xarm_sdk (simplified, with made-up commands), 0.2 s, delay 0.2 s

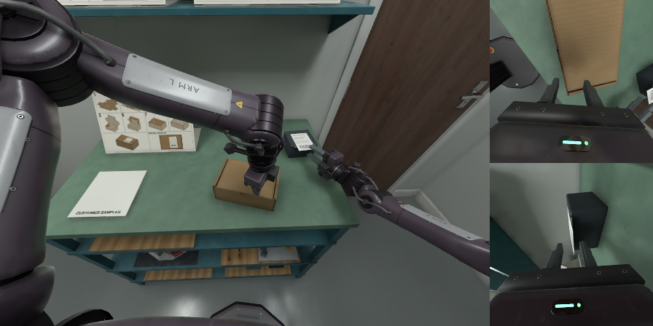R 702 -214 81, 83 55 -9, -8 -5 -100, 33. L 474 -9 130, 17 -4 -98, 90 -39 17, 48. Base. Head 6 46. Camera 136 6 576, 69 7 -72, 10 -100 0
right.set_servo_cartesian([701.6, -214.4, 81.1, -95.1, 0.2, -56.5])
right.set_gripper_position(254)
left.set_servo_cartesian([474.2, -9.0, 130.0, 169.9, -2.1, 67.0])
left.set_gripper_position(368)
base.move(0.0, 0.0, 0.0)
head.move(5.7, 45.9)

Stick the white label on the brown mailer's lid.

right.set_servo_cartesian([716.9, -205.7, 76.2, -95.1, 0.2, -56.6])
left.set_servo_cartesian([523.9, -2.2, 159.8, 176.6, -4.2, 27.6])
left.set_gripper_position(233)
base.move(-0.1, -0.1, 0.0)
